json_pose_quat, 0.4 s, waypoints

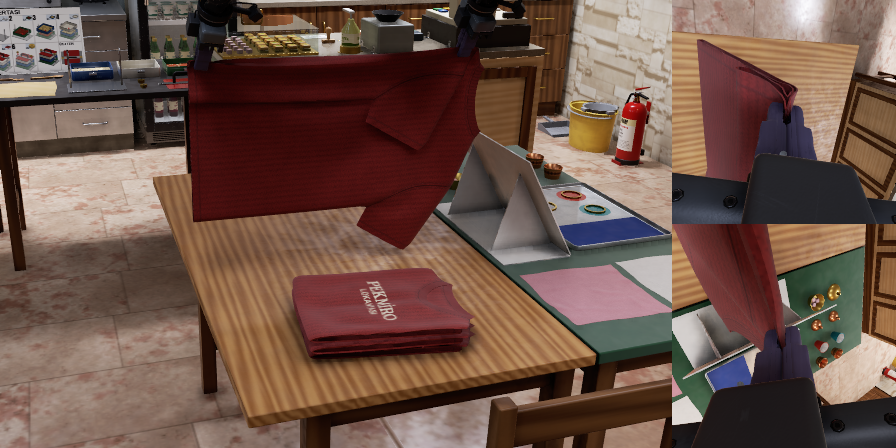R 349 11 514, 52 7 -85, 84 12 53, 5. L 262 612 514, 51 20 -84, 85 3 52, 4. Base. Camera -1499 666 887, 90 -18 -39, -18 -98 2
{"right": {"position": [0.349, 0.011, 0.514], "rotation": [0.182, 0.630, 0.726, 0.205], "gripper": 0.005}, "left": {"position": [0.262, 0.612, 0.514], "rotation": [0.124, 0.646, 0.708, 0.256], "gripper": 0.004}, "base": [0.000, 0.000, 0.000]}

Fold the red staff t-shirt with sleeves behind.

{"right": {"position": [0.378, 0.014, 0.492], "gripper": 0.006}, "left": {"position": [0.292, 0.615, 0.492], "rotation": [0.133, 0.644, 0.710, 0.252], "gripper": 0.000}}
